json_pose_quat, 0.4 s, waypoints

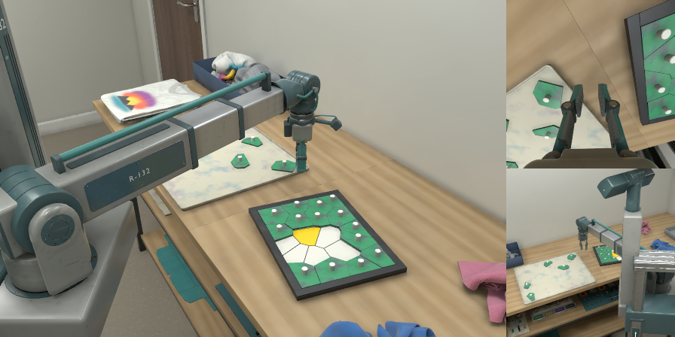R 541 505 69, 0 0 -100, 1 -100 0, 24. Base. Camera 452 -683 743, -3 87 -50, 100 2 -3
{"arm": {"position": [0.541, 0.505, 0.069], "rotation": [0.002, 1.000, 0.005, 0.000], "gripper": 0.024}, "base": [0.000, 0.000, 0.000]}

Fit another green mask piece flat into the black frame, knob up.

{"arm": {"position": [0.503, 0.595, 0.060], "rotation": [-0.002, 0.983, -0.184, -0.001], "gripper": 0.027}}
